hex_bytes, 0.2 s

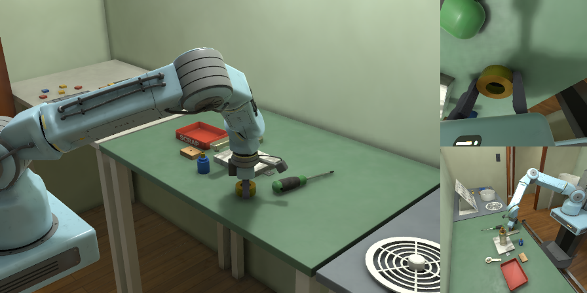R 41 668 1164, 0 100 1, -2 1 -100, 57. Base. Camera 680, -2 42 91, 100 4 0

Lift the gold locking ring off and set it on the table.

800800800800800800240800800800
